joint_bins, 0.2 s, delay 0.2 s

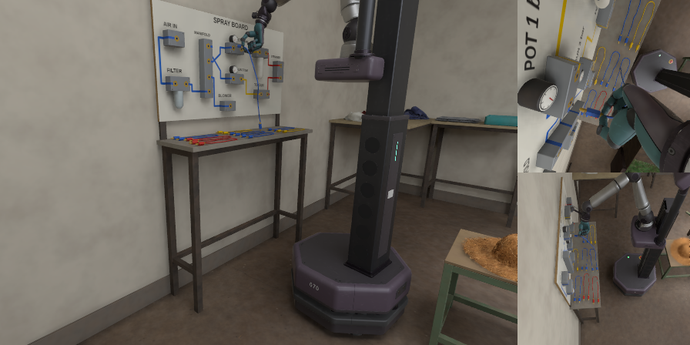R joints 20 25 42 97 0 46 119, 547 206 1193, 25 83 -50, -2 -51 -86, 0, tips 17 36 107, 19 52 108, 6 45 63, -10 43 56, -22 42 51. Torso joints 812. Base. Camera -670 1207 996, 71 -66 -25, -67 -74 2

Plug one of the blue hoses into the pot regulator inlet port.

128 128 128 128 128 128 128 0 128 128 128 128 128 128 128 128 128 128 128 128 128 128 128 128 128 128 128
